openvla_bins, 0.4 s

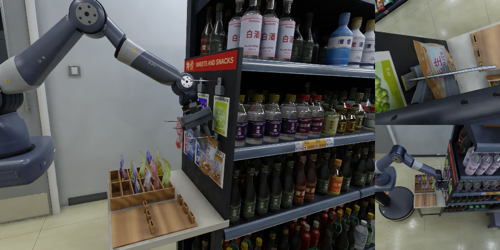R 66 67 709, 37 93 7, -88 37 -29, 22. Camera 1203, 3 -97 -22

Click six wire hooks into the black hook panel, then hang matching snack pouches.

128 128 128 128 129 128 0
